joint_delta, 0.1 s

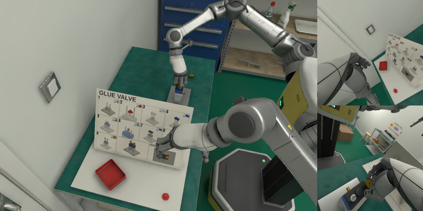R joints 102 53 -113 80 -22 65 82, 608 -111 157, 0 0 -100, -44 90 0, 30, tips 15 27 134, 26 74 135, 6 74 135, -11 44 71. L joints 127 104 -94 120 99 -78 42, 527 422 413, 0 0 -100, -100 0 0, 104, tips 9 10 133, 25 -112 135, 7 -113 135, -11 -113 131. Torso joints 642. Base. Camera 537 730 963, 13 -63 -77, -97 -23 2

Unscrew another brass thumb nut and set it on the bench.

R507498489501508499496492t501504500i500496500m501495500r500500500
